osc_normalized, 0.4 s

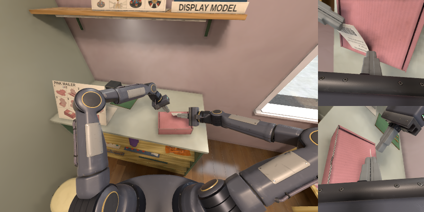R 495 -135 151, 43 79 -44, 71 1 71, 0. L 554 -62 134, 0 -53 -85, -1 85 -53, 0. Base. Head 0 46. Camera 54 -1 698, 69 0 -72, 0 -100 0

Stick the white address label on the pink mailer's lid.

[-0.126, -0.005, -0.256, 0.000, 0.000, 0.000, 1.00, 0.007, -0.362, -0.184, 0.000, 0.000, 0.000, 1.00, 0.000, 0.000, 0.000, 0.000, 0.000]
